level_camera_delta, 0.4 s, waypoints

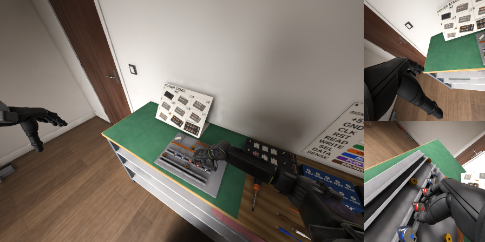R 93 631 366, 0 100 0, -87 0 50, 14, tips 13 21 105, 13 58 106, 5 36 62, -8 34 55, -18 33 50. L -376 259 241, 0 100 0, 13 0 -99, 81, tips 13 10 103, 18 -89 104, 3 -90 105, -11 -90 102, -24 -88 86. Base. Camera 662, 0 65 76, 100 0 0

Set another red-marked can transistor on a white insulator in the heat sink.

R500500500500500500486t500507499i500491500m500500500r500500500l500500500 L500500500500500500500 B500500500
